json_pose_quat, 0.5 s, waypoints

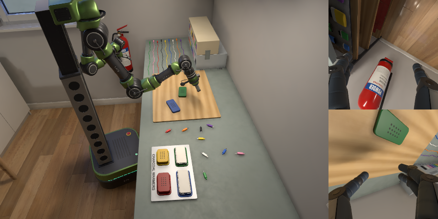R 619 -303 967, 39 43 -82, -9 90 43, 65, tips 0 -41 145, 12 41 147, -12 41 147. L 282 427 865, 33 34 -88, -94 6 -33, 126, tips 0 75 145, 12 -74 147, -12 -74 147. Base. Camera 21 -1331 1813, 25 70 -67, 92 -38 -6
{"right": {"position": [0.619, -0.303, 0.967], "rotation": [0.205, 0.000, 0.953, 0.224], "gripper": 0.065, "thumb": [0.000, -0.041, 0.145], "index": [0.012, 0.041, 0.147], "middle": [-0.012, 0.041, 0.147]}, "left": {"position": [0.282, 0.427, 0.865], "rotation": [0.247, -0.685, 0.685, 0.004], "gripper": 0.126, "thumb": [0.000, 0.075, 0.145], "index": [0.012, -0.074, 0.147], "middle": [-0.012, -0.074, 0.147]}, "base": [0.000, 0.000, 0.000]}

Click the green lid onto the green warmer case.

{"right": {"position": [0.571, -0.227, 0.927], "rotation": [0.030, -0.476, 0.879, 0.026]}}
